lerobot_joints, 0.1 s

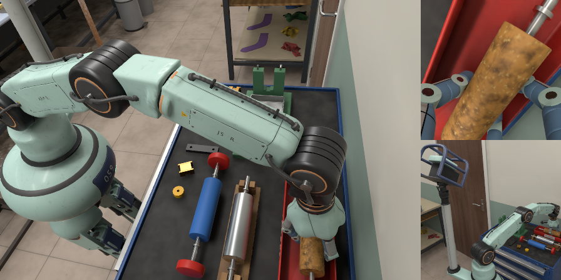R joints 23 59 44 4 65 -14, 667 -270 987, 13 -2 -99, 98 -17 14, 40, tips 0 -29 151, 21 18 151, -21 18 150. Torso joints 319. Base. Camera 542 -523 1572, -13 67 -74, 99 6 -12
{"j1.pos": 22.6, "j2.pos": 59.5, "j3.pos": 43.6, "j4.pos": 3.7, "j5.pos": 65.4, "j6.pos": -14.0, "grip.pos": 28, "thumb_x.pos": 0.0, "thumb_y.pos": -28.8, "thumb_z.pos": 151.0, "index_x.pos": 20.6, "index_y.pos": 18.2, "index_z.pos": 150.5, "middle_x.pos": -20.8, "middle_y.pos": 18.5, "middle_z.pos": 150.4, "t1.pos": 318.6, "forward.pos": 0.0, "left.pos": 0.0, "turn_left.pos": 0.0}

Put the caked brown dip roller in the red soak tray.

{"j1.pos": 22.7, "j2.pos": 59.8, "j3.pos": 42.9, "j4.pos": 3.7, "j5.pos": 65.6, "j6.pos": -14.0, "grip.pos": 36, "thumb_x.pos": 0.0, "thumb_y.pos": -36.8, "thumb_z.pos": 149.0, "index_x.pos": 28.6, "index_y.pos": 20.2, "index_z.pos": 148.5, "middle_x.pos": -28.8, "middle_y.pos": 20.5, "middle_z.pos": 148.4, "t1.pos": 318.5, "forward.pos": 0.0, "left.pos": -0.2, "turn_left.pos": 0.0}
